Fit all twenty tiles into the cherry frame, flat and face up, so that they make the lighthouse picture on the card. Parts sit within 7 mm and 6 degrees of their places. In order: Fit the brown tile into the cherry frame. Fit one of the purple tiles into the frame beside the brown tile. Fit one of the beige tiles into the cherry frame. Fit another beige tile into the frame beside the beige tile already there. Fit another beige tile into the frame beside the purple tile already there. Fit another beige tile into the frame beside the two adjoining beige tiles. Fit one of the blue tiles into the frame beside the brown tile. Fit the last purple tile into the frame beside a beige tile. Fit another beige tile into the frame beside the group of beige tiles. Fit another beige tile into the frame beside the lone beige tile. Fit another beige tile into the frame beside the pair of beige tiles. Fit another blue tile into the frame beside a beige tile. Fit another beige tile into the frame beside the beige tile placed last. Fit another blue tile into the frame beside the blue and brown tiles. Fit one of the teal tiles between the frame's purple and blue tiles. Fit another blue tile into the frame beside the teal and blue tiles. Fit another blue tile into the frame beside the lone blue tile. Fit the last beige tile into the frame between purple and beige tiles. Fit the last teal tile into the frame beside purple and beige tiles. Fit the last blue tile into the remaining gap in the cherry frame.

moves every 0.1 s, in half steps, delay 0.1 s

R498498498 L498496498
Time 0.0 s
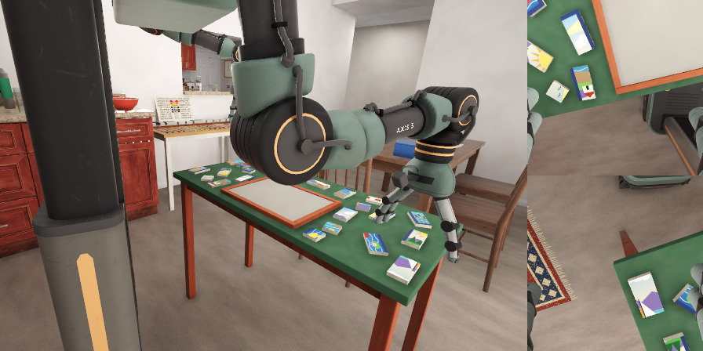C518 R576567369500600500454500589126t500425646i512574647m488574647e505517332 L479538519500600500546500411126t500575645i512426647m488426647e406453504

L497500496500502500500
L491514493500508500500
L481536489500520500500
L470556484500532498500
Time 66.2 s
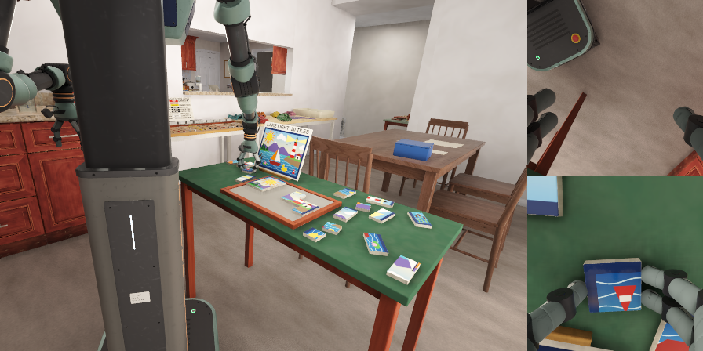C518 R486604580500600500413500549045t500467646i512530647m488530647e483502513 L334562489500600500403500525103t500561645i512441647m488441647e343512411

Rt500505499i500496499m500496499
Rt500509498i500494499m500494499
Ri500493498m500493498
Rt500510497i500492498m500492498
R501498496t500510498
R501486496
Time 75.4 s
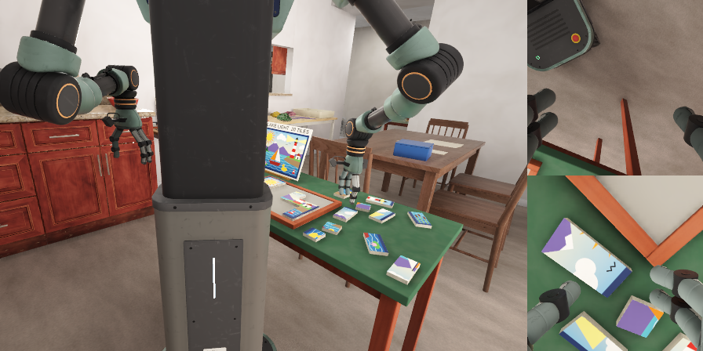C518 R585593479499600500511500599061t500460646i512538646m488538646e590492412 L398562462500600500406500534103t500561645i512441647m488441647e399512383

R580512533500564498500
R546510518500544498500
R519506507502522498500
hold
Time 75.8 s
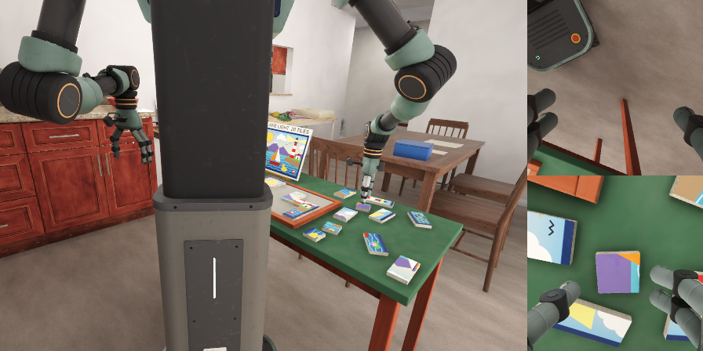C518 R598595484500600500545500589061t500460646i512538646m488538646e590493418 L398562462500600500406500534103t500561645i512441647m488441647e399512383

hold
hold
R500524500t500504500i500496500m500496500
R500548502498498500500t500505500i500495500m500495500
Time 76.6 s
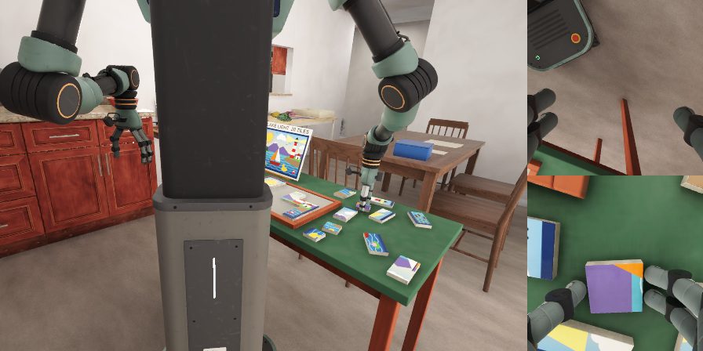C518 R598604485500600500544500590048t500467646i512532646m488532646e584499421 L398562462500600500406500534103t500561645i512441647m488441647e399512383

Rt500506500i500495500m500495500
Rt500501500i500495500m500500501
Rt500504499i500498500m500498500
Rt500507498i500496499m500496499
Rt500511498i500494499m500494499
R501500496t500510498
R499486496t500510498i500493499m500493499
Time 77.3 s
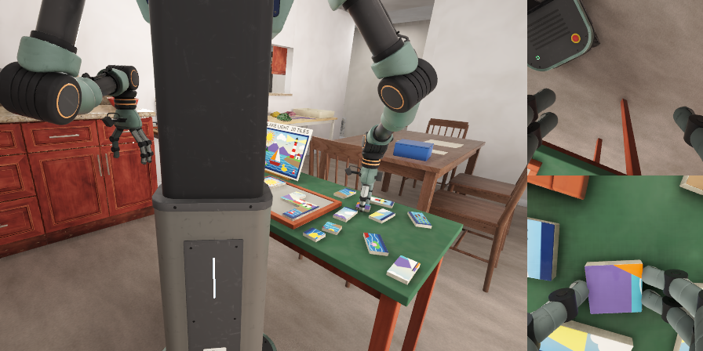C518 R598604485500600500544500590044t500469646i512530646m488530646e584499421 L398562462500600500406500534103t500561645i512441647m488441647e399512383

R496472498500496500500
R485458504500476500500
R467452506500454500500
R440456512500428502500
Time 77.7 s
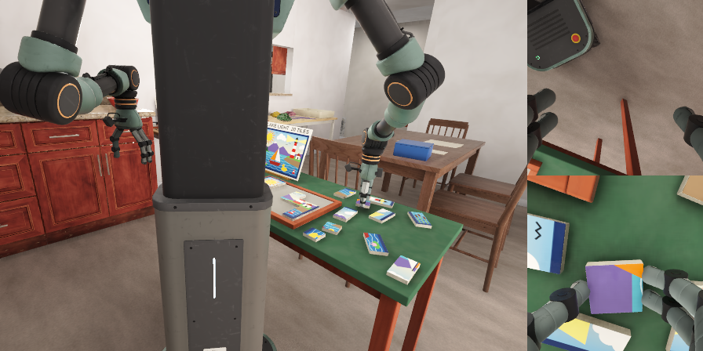C518 R595598485501600500532500595044t500470646i512530647m488530647e588496418 L398562462500600500406500534103t500561645i512441647m488441647e399512383

R419464518500408502500
R408478522500404500500
R408492522500410500500
R408498522500414500500
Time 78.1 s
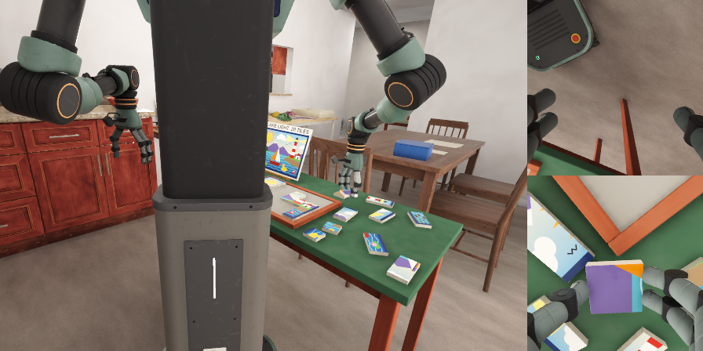C518 R578592489500600500468500595044t500470646i512530647m488530647e581502417 L398562462500600500406500534103t500561645i512441647m488441647e399512383

R409498520500418500500
R409498520500420500500
R408498522500420500500
R408498522500420500500
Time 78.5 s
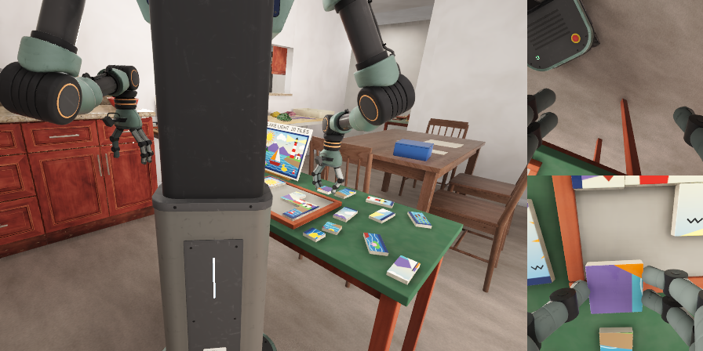C518 R559592494500600500419500559043t500470646i512530647m488530647e564511419 L398562462500600500406500534103t500561645i512441647m488441647e399512383

R411498521500424500500
R411498521500424500500
R411498521500426500500
R409498520500424500500
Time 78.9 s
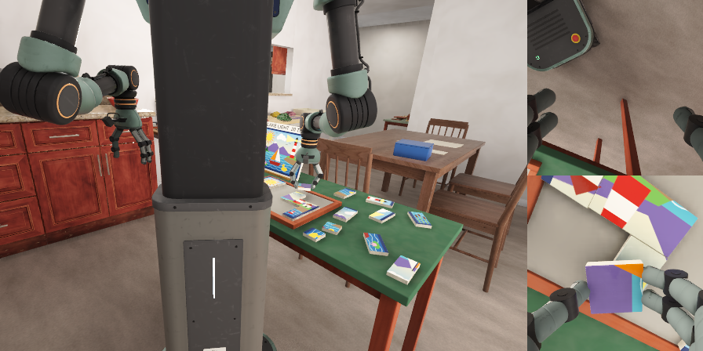C518 R539592499500600500400500505043t500470646i512530647m488530647e546517423 L398562462500600500406500534103t500561645i512441647m488441647e399512383

R411500521500424500500
R411508521500422500500
R415516519502424500500
R438518514500442500500
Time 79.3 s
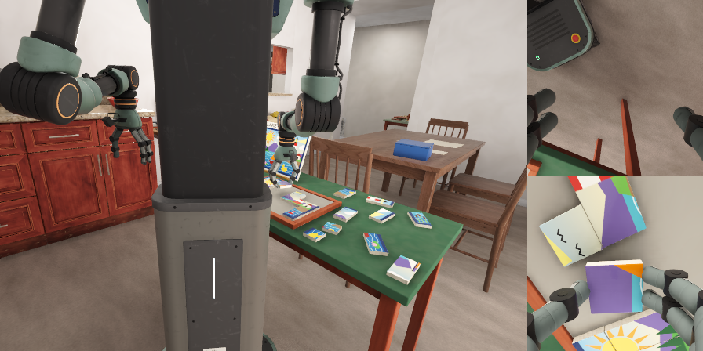C518 R519593504500600500414500449043t500470646i512530647m488530647e528518428 L398562462500600500406500534103t500561645i512441647m488441647e399512383

R463516507500464500500
R484510502502482502500
hold
R500498498500500500500
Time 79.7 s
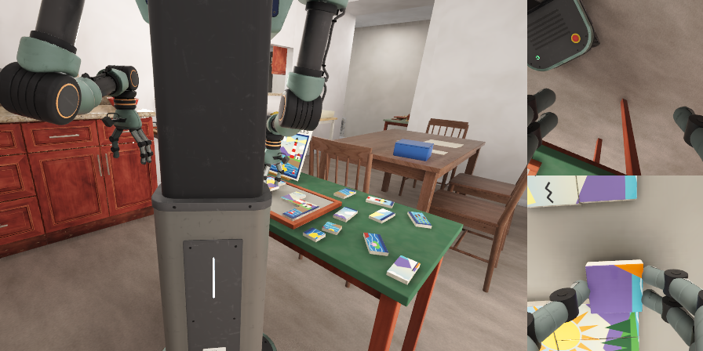C518 R512597506500600500429500430043t500470646i512530647m488530647e524517430 L398562462500600500406500534103t500561645i512441647m488441647e399512383

hold
hold
hold
hold
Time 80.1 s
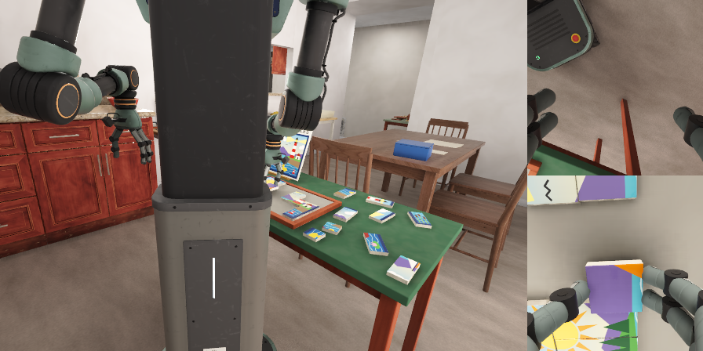C518 R511597506500600500429500430043t500470646i512530647m488530647e524517430 L398562462500600500406500534103t500561645i512441647m488441647e399512383

R504498499
hold
hold
R502498498
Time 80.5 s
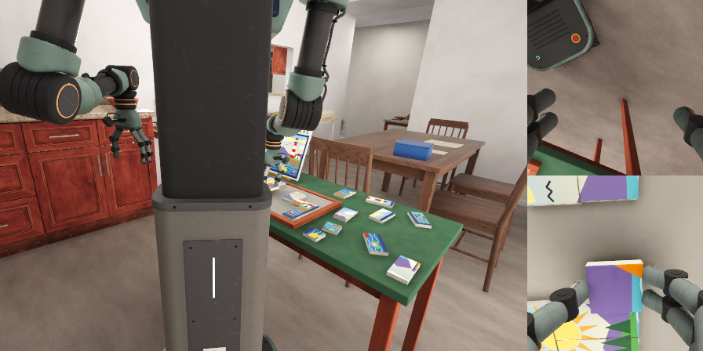C518 R512597506500600500428500430043t500470646i512530647m488530647e524517430 L398562462500600500406500534103t500561645i512441647m488441647e399512383

hold
hold
R502512498
R502524498502498502500
R500520500
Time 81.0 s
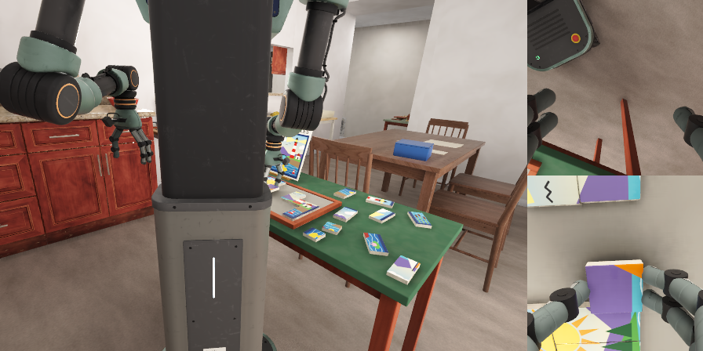C518 R512599506500600500429500430043t500470646i512530647m488530647e525517431 L398562462500600500406500534103t500561645i512441647m488441647e399512383

R500508502
hold
hold
R500498498
hold
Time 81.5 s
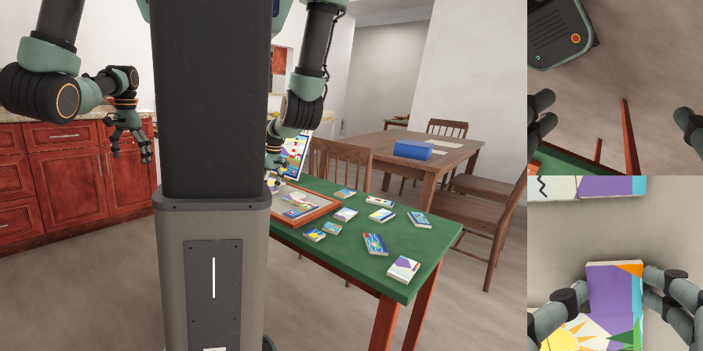C518 R512601507499600500429500430044t500470646i512530647m488530647e525517432 L398562462500600500406500534103t500561645i512441647m488441647e399512383

Rt500507499i500494499m500494499
R500500498t500502500i500498500m500498500
Rt500499500i500501500m500501500
R500500498t500498500i500502500m500502500
R500496498t500497500i500504500m500504500
R500484498t500496500i500505500m500505500
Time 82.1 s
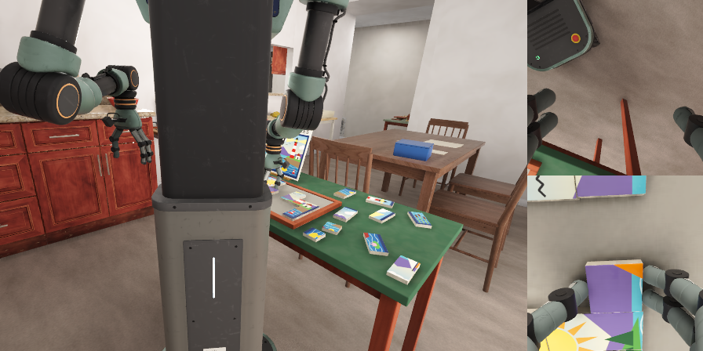C518 R512601507499600501429500430047t500467646i512532647m488532647e525517432 L398562462500600500406500534103t500561645i512441647m488441647e399512383

R504470497500502500500t500492500i500507500m500507500
R518460488500514498500t500494500
R539456477500530498500
R570472459498548500500
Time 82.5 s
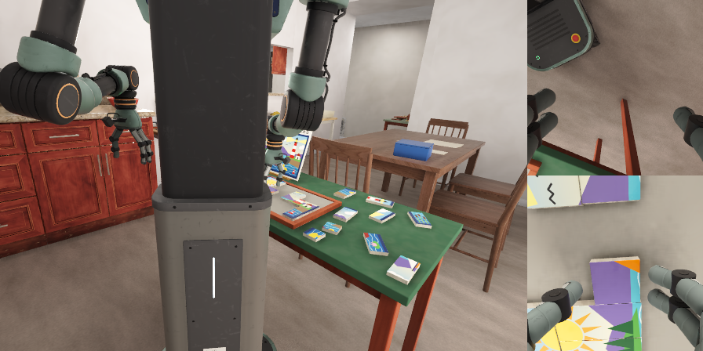C518 R514594505500600501424500435060t500461646i512538647m488538647e527518427 L398562463500600500406500534103t500561645i512441647m488441647e399512383

R594488444498562502500
R605498437500568500500
R607500437500568500500
R607500437500566500500
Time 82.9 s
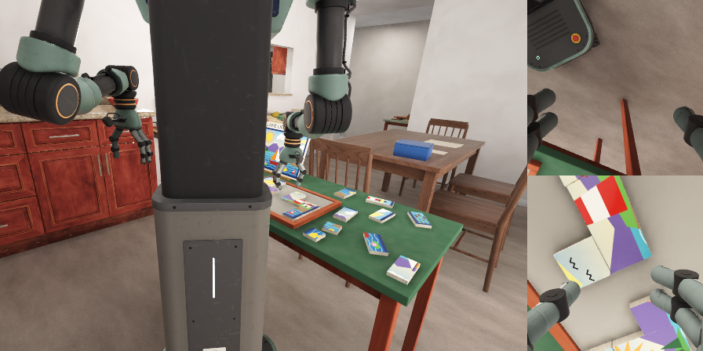C518 R531592495500600500405500469062t500460646i512539647m488539647e542517418 L398562462500600500406500534103t500561645i512441647m488441647e399512383

R603500439500562500500
R603500437500562500500
R605500439500562500500
R605506439500566500500
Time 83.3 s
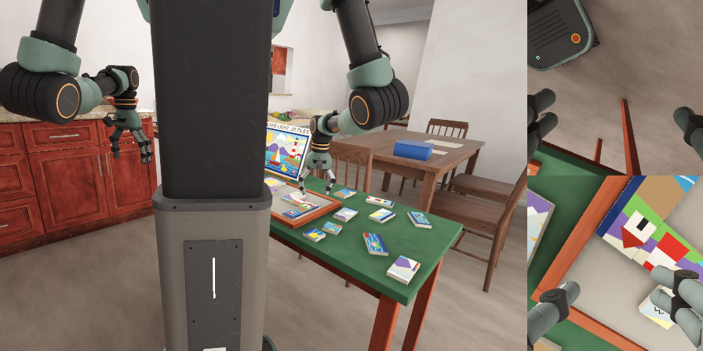C518 R557592480500600500403500523062t500460646i512539647m488539647e573504405 L398562462500600500406500534103t500561645i512441647m488441647e399512383

R598512442500566500500
R575514453500554500500
R546512472500536500500
R520506488500518500500
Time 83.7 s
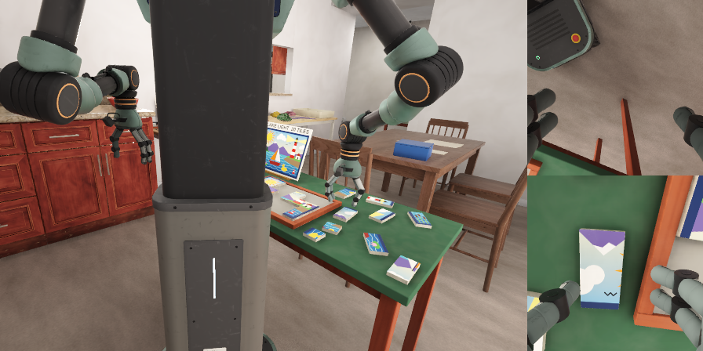C518 R576595469500600500421500561062t500460646i512539647m488539647e586493403 L398562462500600500406500534103t500561645i512441647m488441647e399512383

R504500497
hold
hold
hold
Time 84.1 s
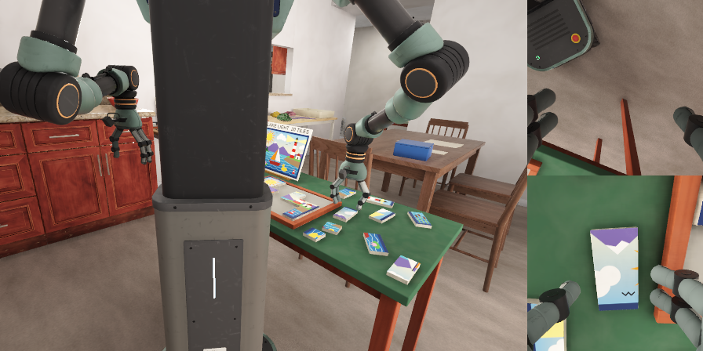C518 R577595468500600500424500565062t500460646i512539647m488539647e587493403 L398562462500600500406500534103t500561645i512441647m488441647e399512383

hold
R498500500
R496500499
hold
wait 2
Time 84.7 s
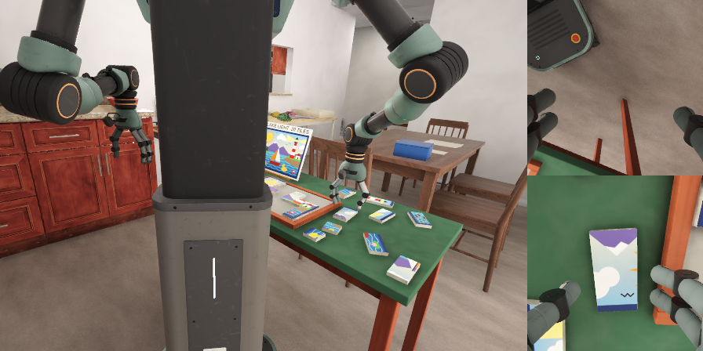C518 R577595468500600500424500565062t500460646i512539647m488539647e586493403 L398562462500600500406500534103t500561645i512441647m488441647e399512383

R500522500t500505500i500495500m500495500
R500544500
R498542500t500505500i500495500m500495500
R500528500t500506500i500495500m500495500
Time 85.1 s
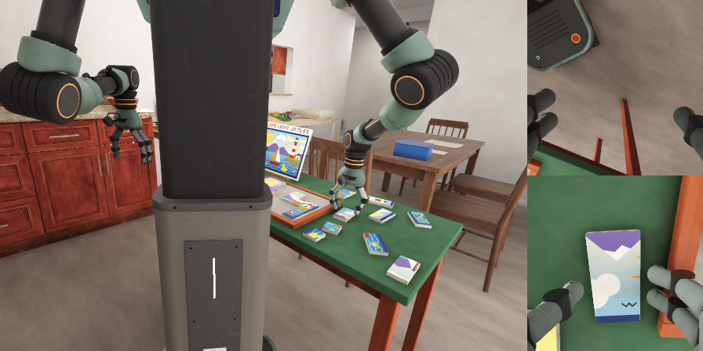C518 R577602468500600500424500565053t500464646i512535647m488535647e581498404 L398562462500600500406500534103t500561645i512441647m488441647e399512383

R500512500t500506500i500495500m500495500
Rt500506500i500495500m500495500
Rt500501500i500495500m500495500
Rt500500499i500499500m500499500
Rt500505498i500497499m500497499
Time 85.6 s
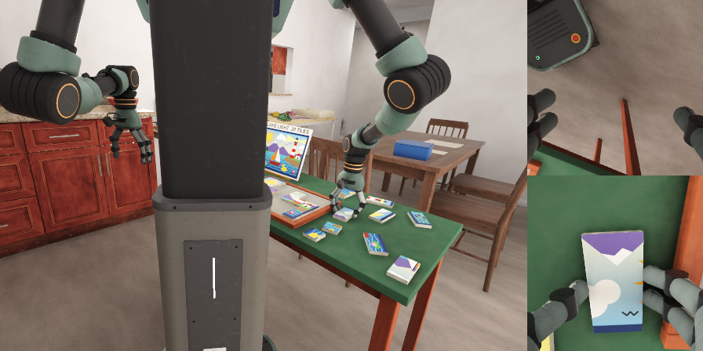C518 R577604469500600500424500565046t500468646i512531647m488531647e580499404 L398562462500600500406500534103t500561645i512441647m488441647e399512383

Rt500509498i500496499m500496499
Rt500512498i500494499m500494499
R500498498t500510498i500493499m500493499
R500486498
R498470502500498500500
R484458514500494500500
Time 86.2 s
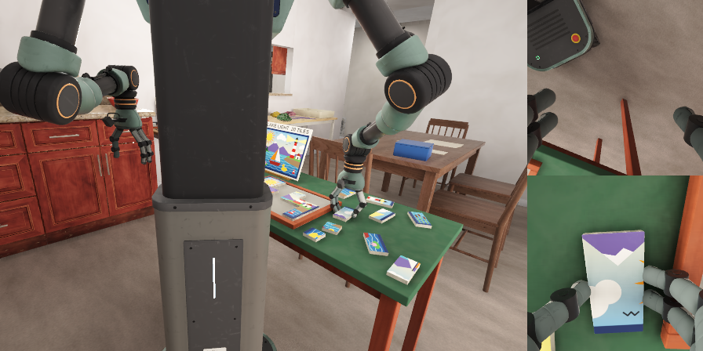C518 R577602468500600500424500565044t500470645i512531647m488531647e582497403 L398562462500600500406500534103t500561645i512441647m488441647e399512383

R465452534500490500500
R438456558500494500500
R415466582500502500500
R403480592500508500500
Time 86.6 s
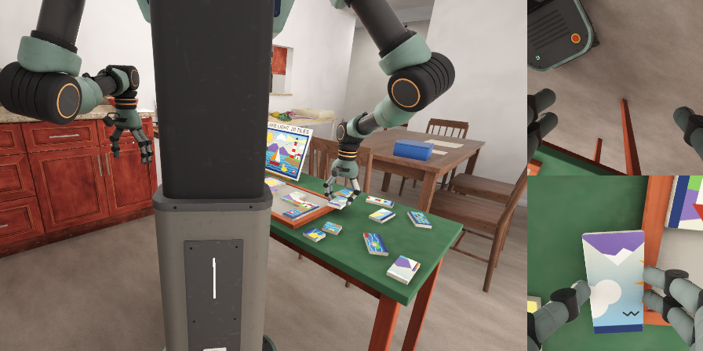C518 R567593478500600500421500561043t500470645i512531647m488531647e576503408 L398562462500600500406500534103t500561645i512441647m488441647e399512383

R406492591500512500500
R403498592500512500500
R406500591500512500500
R406506591500510500500
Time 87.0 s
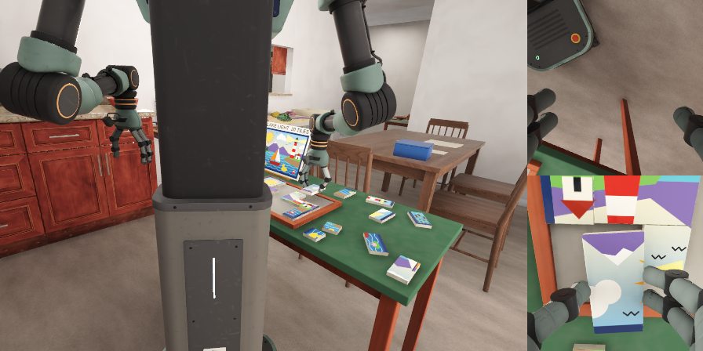C518 R549592496500600500426500567043t500470645i512531647m488531647e559513419 L398562462500600500406500534103t500561645i512441647m488441647e399512383

R410514585500508500500
R431518564
R459516537
R482508516
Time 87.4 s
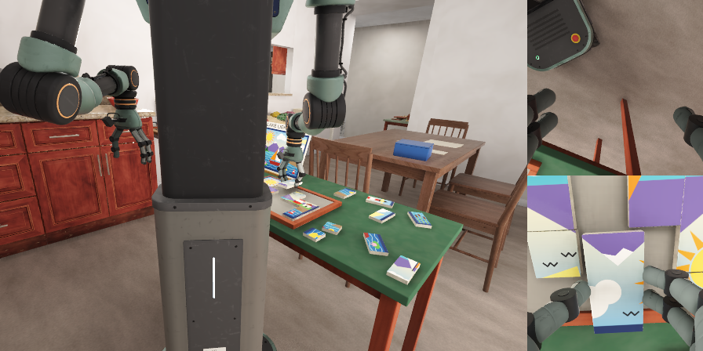C518 R530596514500600499430501571043t500470645i512531647m488531647e537517439 L398562463500600500406500534103t500561645i512441647m488441647e399512383

hold
R502498498
hold
R502500498
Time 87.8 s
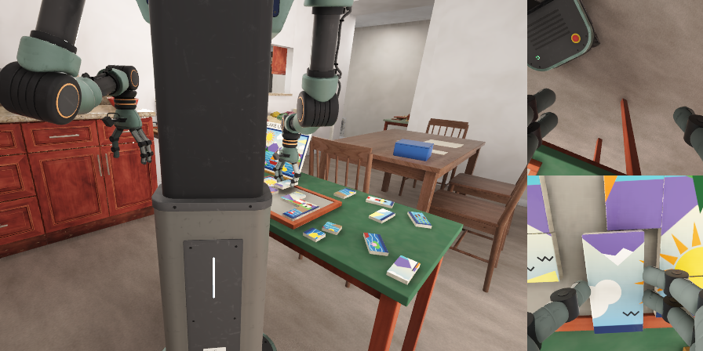C518 R528596516500600500430500571043t500470645i512531647m488531647e536517440 L398562462500600500406500534103t500561645i512441647m488441647e399512383

R504504499502502498500
R506508497
R504508497502502500500
R502508498
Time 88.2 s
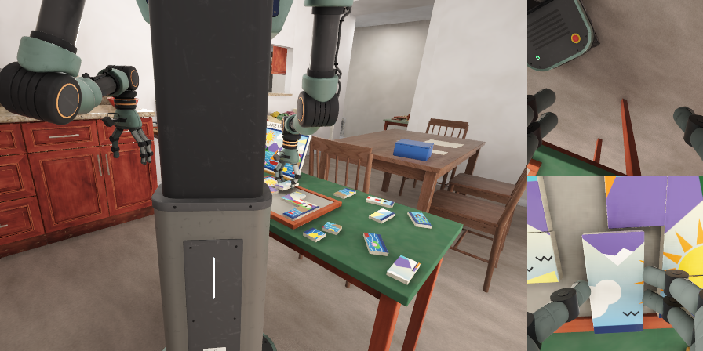C518 R529598516500600500430500572043t500470645i512531647m488531647e537517440 L398562462500600500406500534103t500561645i512441647m488441647e399512383

R500506498
R499502496
R499500496
R498502498
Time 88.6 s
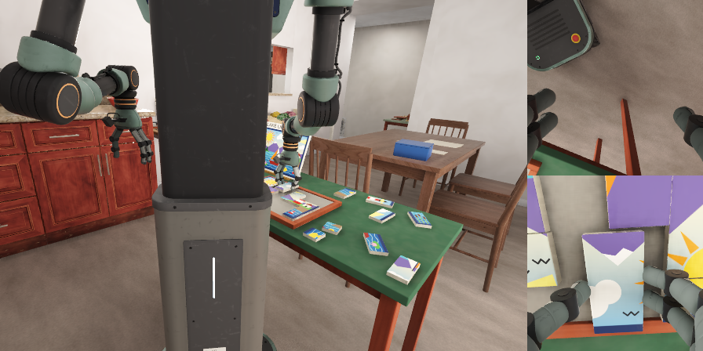C518 R529599516500600501431499572043t500470645i512531647m488531647e537517440 L398562462500600500406500534103t500561645i512441647m488441647e399512383

R500504498
R500504498
R500502500
R500500500
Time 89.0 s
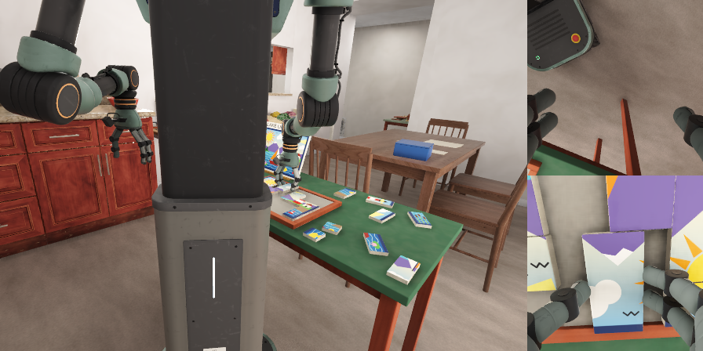C518 R529601515500600501431500572043t500470645i512531647m488531647e536517440 L398562462500600500406500534103t500561645i512441647m488441647e399512383

hold
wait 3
R502498496
hold
hold
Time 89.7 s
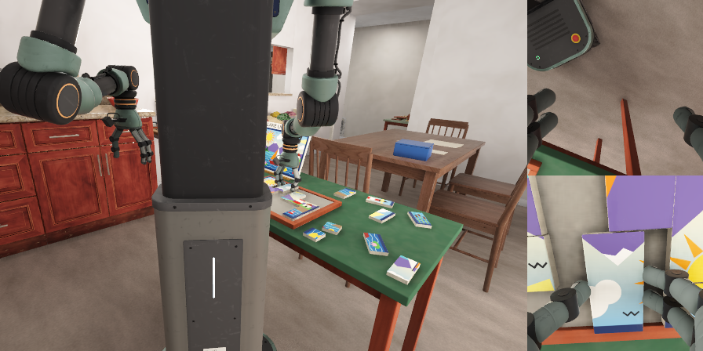C518 R529601515500600501431500572043t500470645i512531647m488531647e537517440 L398562462500600500406500534103t500561645i512441647m488441647e399512383

hold
R500500500t500504499i500496499m500496499
Rt500501500i500499500m500499500
R500500498t500499500i500502500m500502500
R502498498502500502500t500497500i500503500m500503500
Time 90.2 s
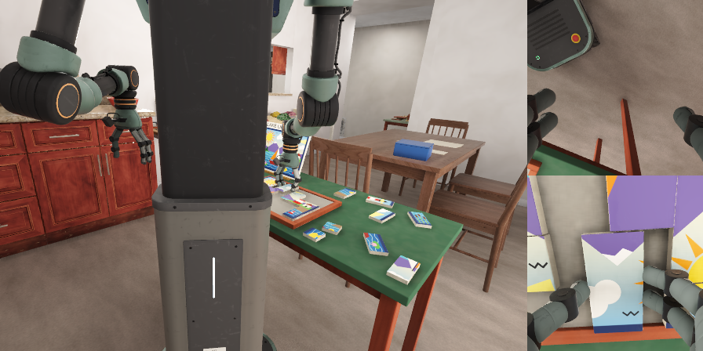C518 R529601515500600501431499572045t500469646i512531647m488531647e536516440 L398562462500600500406500534103t500561645i512441647m488441647e399512383

R502494496511500511500t500496500i500504500m500504500
R502490496519500521500
R496490503516500516500t500496500m500501500
R486494512
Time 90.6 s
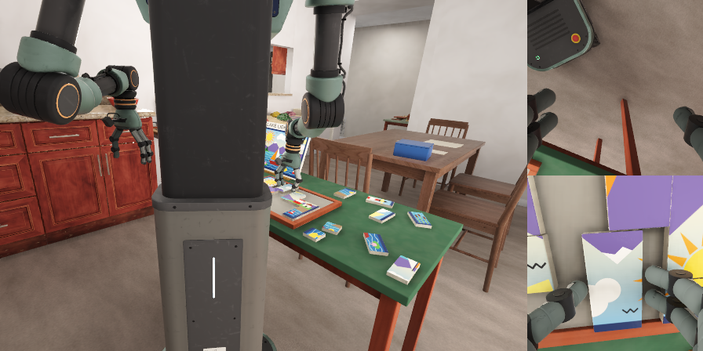C518 R529600515492599508431489572051t500466646i512535647m488535647e541517435 L398562463500600500406500534103t500561645i512441647m488441647e399512383

R479498519
R479498519
R486498512t500501500
R491496507
